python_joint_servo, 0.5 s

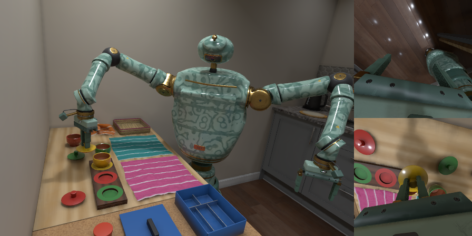R joints -36 127 14 97 133 -63 55, 472 -438 131, 1 -1 -100, -34 -94 0, 20. L joints 11 116 -44 121 108 -49 31, 286 497 76, 0 0 -100, 0 -100 0, 110. Torso joints 300. Base. Camera 1156 176 537, -92 -29 -28, -33 94 10
right.servo_j([-0.626, 2.222, 0.253, 1.693, 2.318, -1.094, 0.965])
right.gripper.move(0.020)
left.servo_j([0.192, 2.017, -0.773, 2.120, 1.877, -0.862, 0.549])
left.gripper.move(0.110)
torso.move(0.300)
base.move(0.000, 0.000, 0.000)

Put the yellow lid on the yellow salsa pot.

right.servo_j([-0.565, 2.242, 0.167, 1.947, 2.138, -0.948, 1.164])
right.gripper.move(0.017)
